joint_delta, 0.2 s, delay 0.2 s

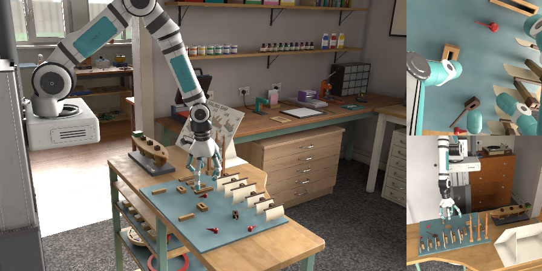R joints 13 41 116 10 16 8, 541 -97 138, 14 2 -99, 85 -51 11, 53, tips 0 -35 147, 81 -26 147, 20 27 147, -20 28 147, -81 -27 147. Torso joints 859. Base. Camera -27 -1207 703, 42 85 -31, 90 -44 2

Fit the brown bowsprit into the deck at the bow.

R587632333521538354500t500500500i500500500m500500500r500500500l500500500 B500500500
